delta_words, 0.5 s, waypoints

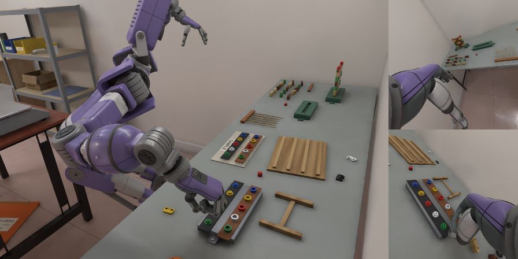R 3 482 532, 0 100 0, 99 0 -12, 0, tips 17 40 107, 19 52 108, 7 43 74, -10 40 65. L -15 232 1539, 0 100 0, -99 0 -13, 96, tips 15 12 123, 21 -106 124, 4 -106 125, -13 -107 122. Camera 541, -3 43 90, 100 6 0

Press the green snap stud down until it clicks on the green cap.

R right 1 down 26 away 8t500501499i501496498m500500495r500500496 L right 0
